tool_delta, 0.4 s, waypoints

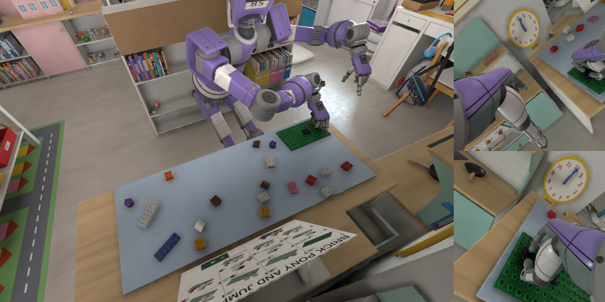R 397 728 736, 1 100 -1, 42 -1 -91, 8, tips 17 30 106, 18 61 108, 6 44 66, -10 42 58. L 551 591 856, 0 100 0, -26 0 97, 71, tips 15 12 123, 15 -104 124, 6 -44 74, -10 -41 66. Base. Camera 753, -4 77 64, 100 5 0

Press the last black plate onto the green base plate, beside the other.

R501499505499500500496t500502498i501497499m500500500r500500500 L500500500500500500501t500500500i500498500m500500500r500500500 B500500500
